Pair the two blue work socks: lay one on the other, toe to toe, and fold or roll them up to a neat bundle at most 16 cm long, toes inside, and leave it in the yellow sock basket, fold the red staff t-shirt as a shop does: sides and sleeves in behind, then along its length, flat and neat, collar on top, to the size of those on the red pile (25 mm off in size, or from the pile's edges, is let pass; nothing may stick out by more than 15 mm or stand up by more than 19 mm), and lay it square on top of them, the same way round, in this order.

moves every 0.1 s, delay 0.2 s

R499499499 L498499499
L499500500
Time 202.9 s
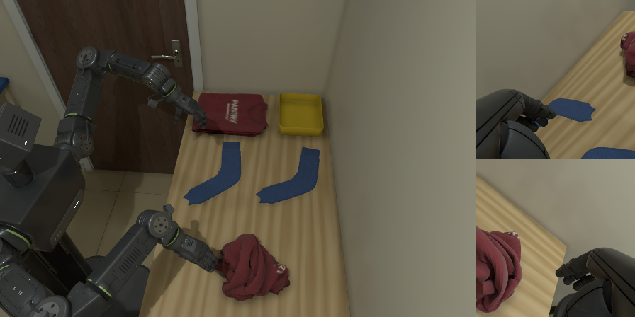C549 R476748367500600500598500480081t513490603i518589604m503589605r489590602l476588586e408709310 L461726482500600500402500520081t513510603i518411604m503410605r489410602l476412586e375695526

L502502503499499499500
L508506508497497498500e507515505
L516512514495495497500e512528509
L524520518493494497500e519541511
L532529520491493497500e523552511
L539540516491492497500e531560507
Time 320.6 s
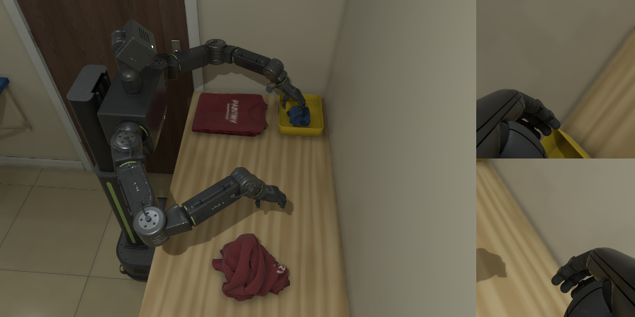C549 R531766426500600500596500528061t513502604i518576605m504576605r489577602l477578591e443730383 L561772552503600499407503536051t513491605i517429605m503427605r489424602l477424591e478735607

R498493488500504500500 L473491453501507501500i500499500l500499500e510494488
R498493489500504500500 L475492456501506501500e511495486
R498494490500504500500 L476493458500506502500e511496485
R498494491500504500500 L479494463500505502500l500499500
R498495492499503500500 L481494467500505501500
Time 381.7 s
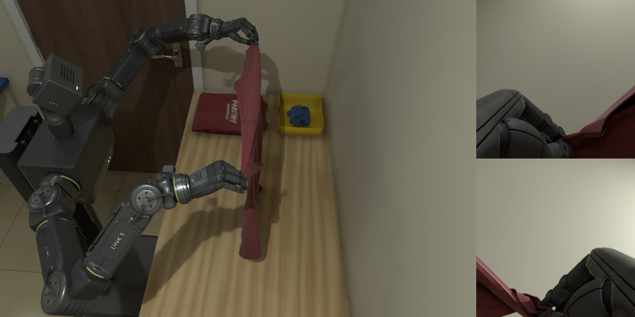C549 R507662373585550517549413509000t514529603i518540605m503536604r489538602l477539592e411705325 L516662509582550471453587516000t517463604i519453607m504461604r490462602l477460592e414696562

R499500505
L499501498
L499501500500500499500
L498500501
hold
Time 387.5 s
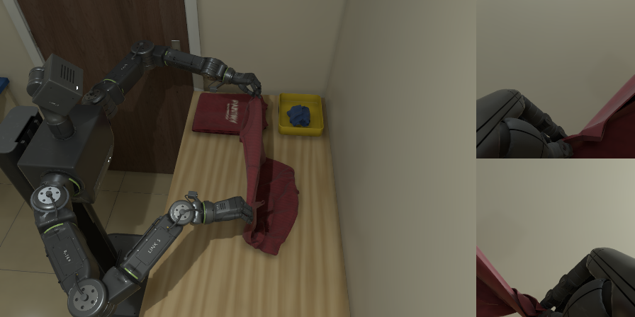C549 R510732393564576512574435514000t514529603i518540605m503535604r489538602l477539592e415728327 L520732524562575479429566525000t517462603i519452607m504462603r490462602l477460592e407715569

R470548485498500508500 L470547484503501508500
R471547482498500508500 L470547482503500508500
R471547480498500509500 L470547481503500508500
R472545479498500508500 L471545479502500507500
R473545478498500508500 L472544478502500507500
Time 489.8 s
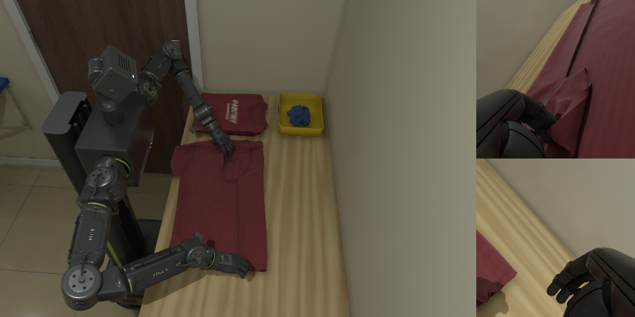C549 R502784375514599502598486510031t513518604i518561605m504561605r490562602l477563592e408727337 L486810523513598488429517569032t513483604i518439606m503438605r489438602l477436592e425733595

hold
L499499500
R499499501 L499495501500499501500
R499499502 L498491502501498501500
R499499504 L498487502501497502500
R499500505 L497484502501497502500
R500500505 L498482503501496501500
R500500506 L499480504501495501500
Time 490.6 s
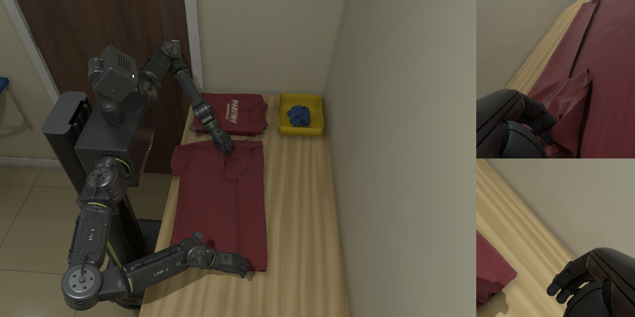C549 R502784376514599502598486510031t513518604i518561605m504561605r490562602l477563592e409727337 L486807524511599489427516567032t513483604i518439606m503439605r489438602l477436592e423731595

R499499507500501500500 L501480506501493501500
R499499509 L504479508500491501500
R498499511500502500500 L509478511500488500500
R498499512500502500500 L514477513500485500500
R497499513500503500500 L518477515500483499500
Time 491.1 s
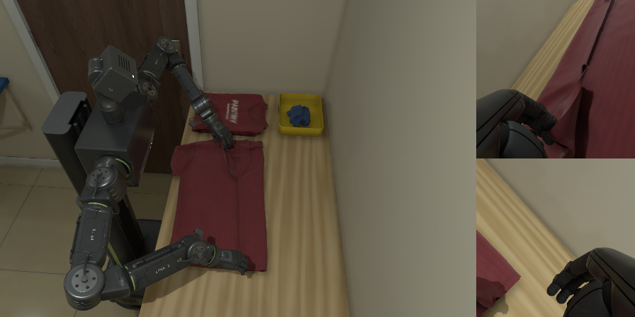C549 R502784380514599501599486509031t513518604i518561605m504561605r490562602l477563592e411727338 L487798527511599492420514558032t513483604i518439606m503439605r489438602l477436592e420726596

R497499514500504500500 L521476516500482499500i500500499
R496499515500504500500 L521477516500482499500
R496499514500504500500 L521478515500482500500
R496500512500503500500 L518481514500484500500
R497500510500503500500 L515484511500486500500
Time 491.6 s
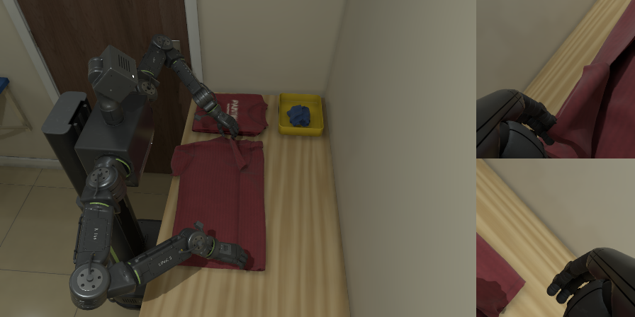C549 R501784385514599501599486504031t513518604i518561605m504561605r490562602l477563592e414727338 L495789533513599494409514539032t513483604i518438605m503439605r489438602l477436592e419724596

R498500507 L510489508
hold
R499499501
L499499500
Li500500501
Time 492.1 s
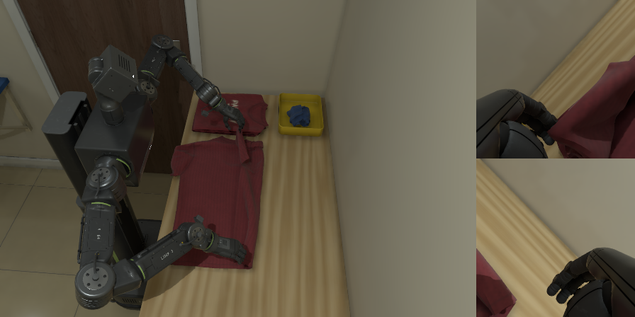C549 R500784388514599500599486501031t513518604i518561605m504561605r490562602l477563592e416727338 L500784537513599496404514524032t513483604i518438605m503439605r489438602l477436592e420725596

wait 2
Li500501500 B497500500
B489500500
B476500499
B463499499
B452499499
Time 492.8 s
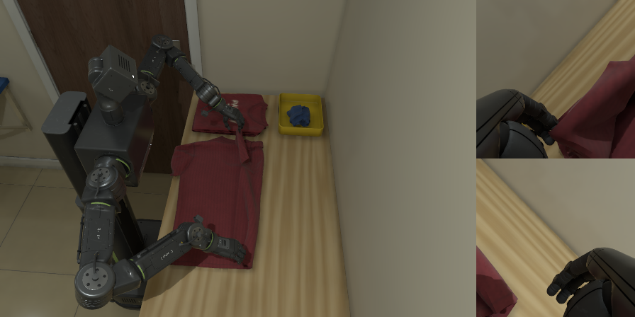C549 R498785388513599500599487501031t513518604i518561605m504561605r490562602l477563592e411727338 L498785537513599496404513525032t513483604i518439606m503439605r489438602l477436592e415724596

B444499499
B440500499
B438500499
Li500501499 B439499498
B443499498
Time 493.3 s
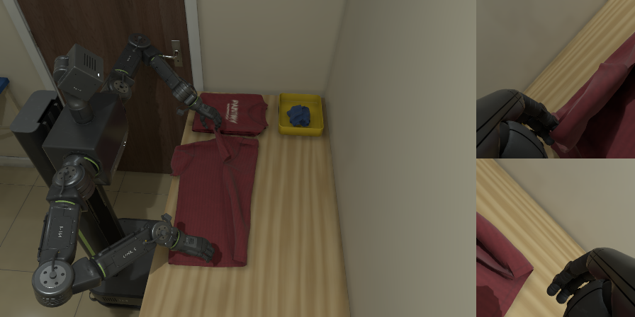C549 R468784389514599500599486501031t513518604i518561605m504561605r490562602l477563592e380727340 L468784538513599496404514525032t513483604i518439606m503439605r489438602l477436592e386724598

B451499499
B460500500
B472500500
B486500499
Li499500500
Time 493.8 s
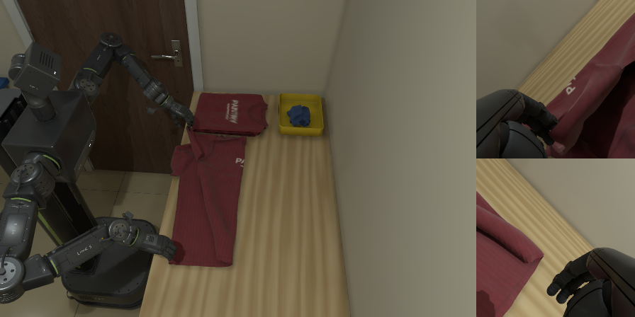C549 R440784391514599500599486500031t513518604i518561605m504561605r490562602l477563592e356727342 L441784539514599496404514525031t513483604i518439605m503439605r489438602l477436592e362725599

hold
hold
hold
hold
hold
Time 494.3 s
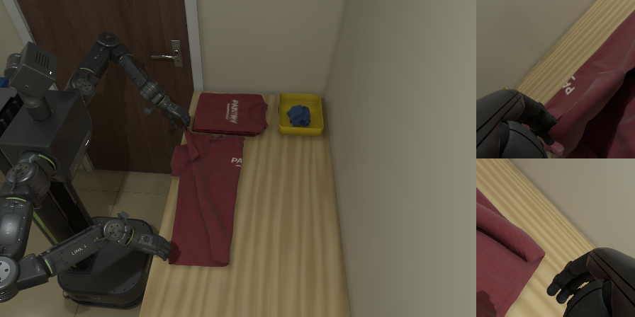C549 R440784390513599500599487500031t513518604i518561605m504561605r490562602l477563592e355727341 L441785539513599496404514525031t513483604i517439605m503439605r489438602l477436592e361725599

Li500500501
Li501500501
hold
hold
hold
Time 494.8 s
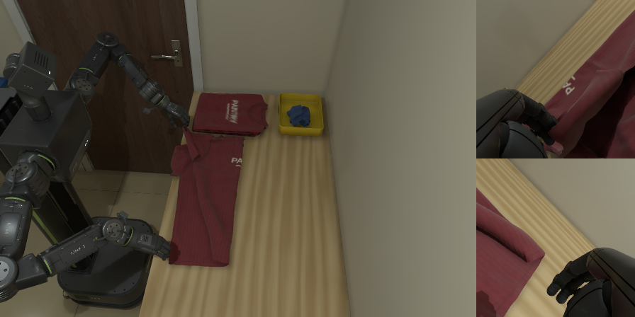C549 R439784391514599500599486500031t513518604i518561605m504561605r490562602l477563592e354727341 L440784539513599496404514525032t513483604i518438606m503439605r489438602l477436592e361725599

hold
hold
Li500501499
hold
hold
Li499500500
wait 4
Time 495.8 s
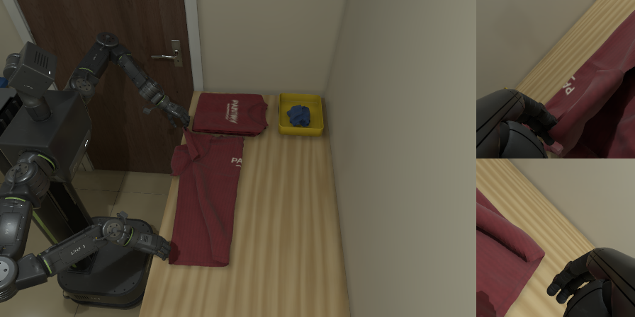C549 R439784391514599500599486500031t513518604i518561605m504561605r490562602l477563592e354727341 L440784539513599496404514525032t513483604i517439605m503439605r489438602l477436592e361725599

hold
Lt500497500i500504500m500504500r500504500l500504500
Lt500496500i500505500m500505500r500505500l500505500
Li500505500r500505500l500505500
Lt500497500i500505500m500505500r500505500l500505500
Lt500497500i500505500m500505500r500505500l500505500
Lt500497500i500505500m500505500r500505500l500505500
Lt500497500i500506500m500505500r500505500l500505500
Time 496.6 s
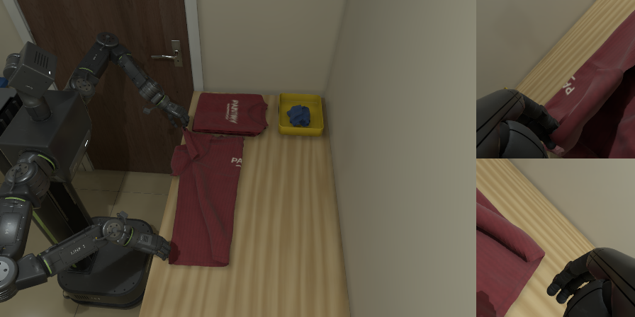C549 R439784391514599500599486500031t513518604i518561605m504561605r490562602l477563592e354727341 L440784539513599496404514525019t513478604i517446606m503446605r489446602l477444592e361725599

Lt500497500i500506500m500505500r500505500l500505500
Lt500496500i500506500m500505500r500505500l500505500
Lt500496500i500507499m500505500r500505500l500505500
Lt500496500i500507499m500505500r500506500l500505500
Lt500496500i500507499m500505500r501506500l500505500
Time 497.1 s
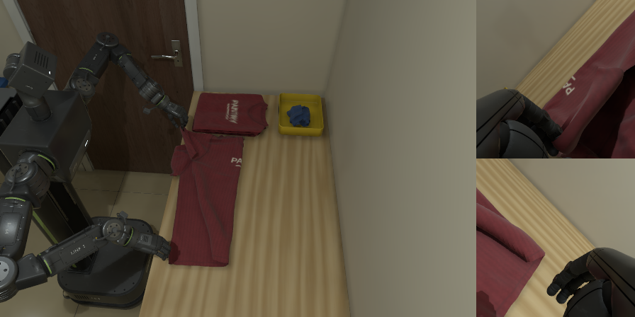C549 R439784391514599500599486500031t513518604i518561605m504561605r490562602l477563592e354727341 L440784539513599496404514525008t513473604i517453606m503453605r489453602l476451592e361725599

Lt499496500m500505500r501506500l501505500
Lt499496500i500505498m500505500r500505500l501505500
Lt500495500m500505500l500505500
Lt500494500l500503500
Lt501493500
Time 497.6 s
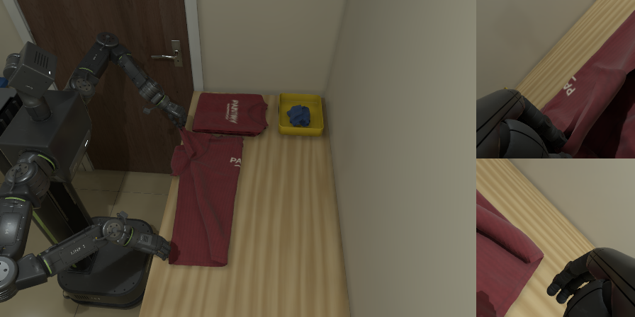C549 R439784391514599500599486500031t513518604i518561605m504561605r490562602l477563592e354727341 L440784539513599496404514525000t512469605i518458605m503461606r489461603l477459592e361725599

Lt501492499
Lt501491499
Lt501490498i499502500
Lt503476490i498510496m501506496
Lt505461479i497521490m502510493
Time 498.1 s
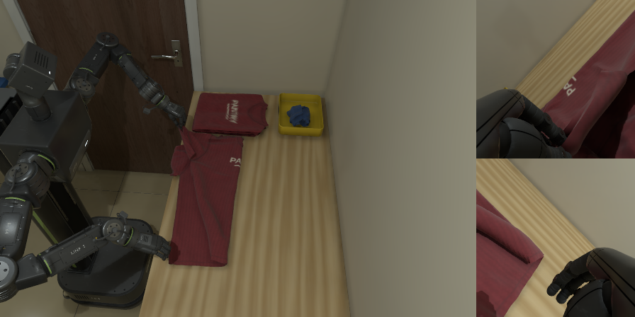C549 R439784391514599500599486500031t513518604i518561605m504561605r490562602l477563592e354727341 L440784539513599496404514525000t512466606i518455606m503461606r489462602l477460592e361725599

L501496499t508455470i497527486m502513492
L505489498500500498500m502511493
L510481496499500497500
L513475495499499496500t508460472
L516470494499499495500
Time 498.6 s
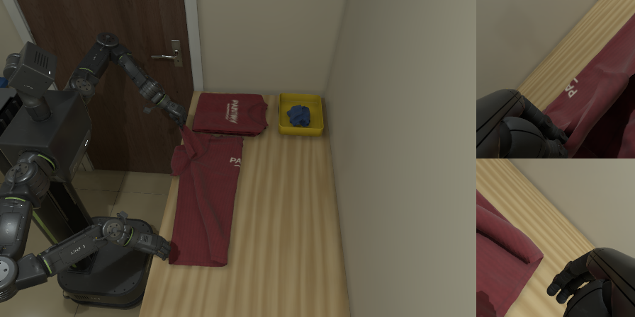C549 R439784391514599500599486500031t513518604i518561605m504561605r490562602l477563592e354727341 L442781538515599496404515525000t512460604i519456606m504463605r489462602l477460592e362725599

L517467493499499495500
L519466493499499495500
L520466493499500495500
L521467493498500495500
L521468492498500495500
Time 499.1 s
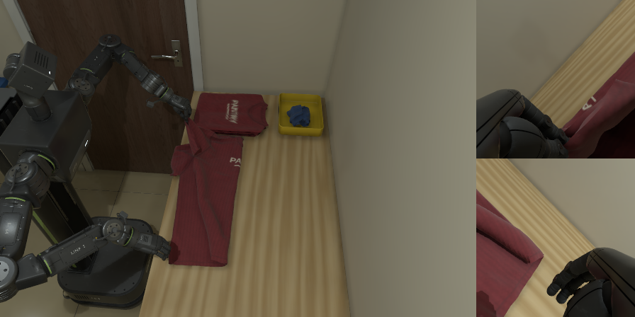C549 R439784391514599500599486500031t513518604i518561605m504561605r490562602l477563592e354727341 L450768536521598495405522524000t512460604i519456606m504463605r489462602l477460592e367727598

L523468492498500494500
L525468492499500494500
L526469492499500495500
L526470492499500495500
L525472492499500495500
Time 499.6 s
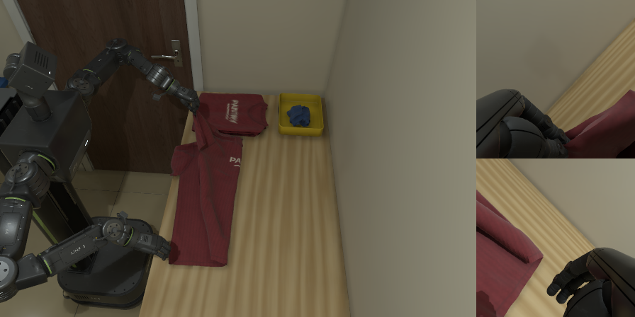C549 R439784391514599500599486500031t513518604i518561605m504561605r490562602l477563592e354727341 L461755532528596493407529524000t512460604i519456606m504463605r489462602l477460592e376730596

L521475493499499495500
L515481495
L508489497499500498500
hold
L500498500
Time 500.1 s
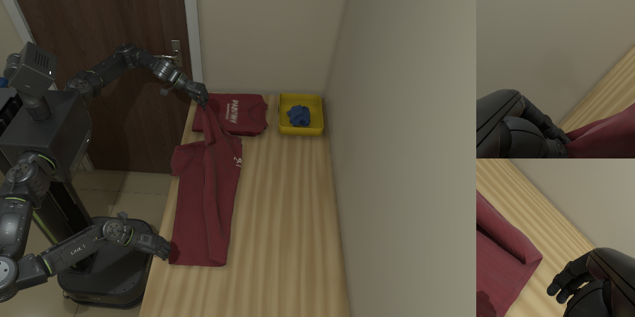C549 R439784390514599500599486500031t513518604i518561605m504561605r490562602l477563592e354727341 L470745530533594492409534523000t512460604i519456606m504463605r489462602l477460592e384732592

L499499500500500499500
hold
hold
hold
hold
B504500500
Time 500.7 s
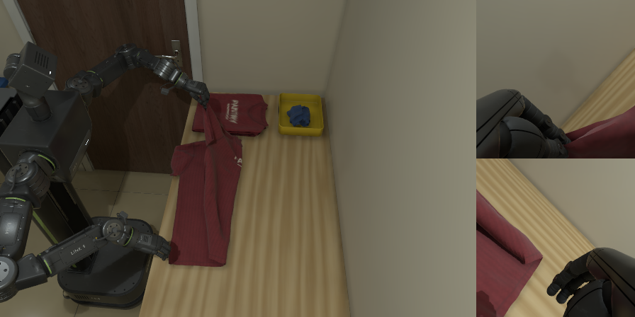C549 R439784390514599500599486500031t513518604i518561605m504561605r490562602l477563592e354727341 L470745529534594492409535523000t512460604i519456606m504463605r489462602l477460592e384732592

B513500500
B523501500
B532501500
B541501501
B548501501
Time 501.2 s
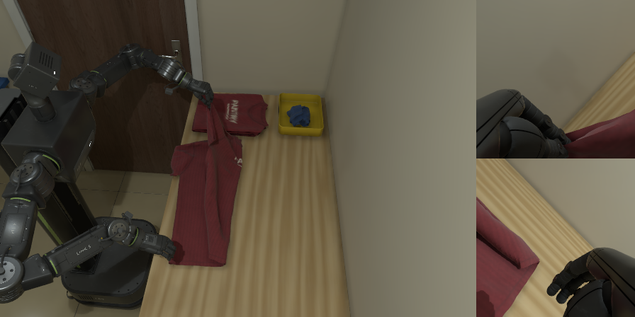C549 R450784390514599500599486500031t513518604i518561605m504561605r490562602l477563592e363727341 L481745529534594492409535523000t512460604i519456606m504463605r489462602l477460592e394732592

B553501501
B555501500
B557501500
B556501501
B553501501
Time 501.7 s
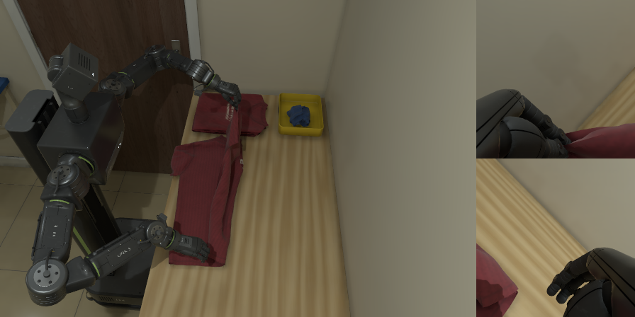C549 R477784389514599500599486500031t513518604i518561605m504561605r490562602l477563592e392727339 L508745528533594492409534523000t512460604i519456606m504463605r489462602l477460592e422732590

B548501501
B542501500
B533501500
B524500500
B514500500
